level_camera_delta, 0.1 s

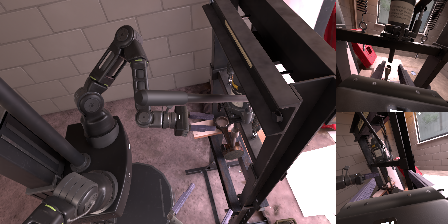R 25 642 165, 60 7 80, 79 7 -60, 110. L 69 695 468, 97 25 1, 0 3 -100, 42. Camera 1726, -12 78 61, 99 15 0

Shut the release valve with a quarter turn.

R500500499500500500500 L488462495500494489499
